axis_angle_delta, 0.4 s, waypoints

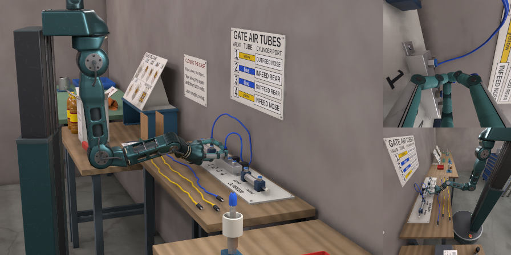R 549 183 73, 94 33 -3, 21 -54 81, 4, tips 0 -5 147, 6 3 149, -17 10 152. Base. Camera 399 -2044 697, 1 97 -23, 100 -1 -1

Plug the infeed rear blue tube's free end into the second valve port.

position: -0.3 0.0 -0.3; rotation: 0.40 0.84 0.37 0.3; gripper: 0.5; thumb: 0.0 -0.2 0.0; index: 0.1 0.1 0.0; middle: -0.1 0.0 0.0
base: 0.0 0.0 0.0
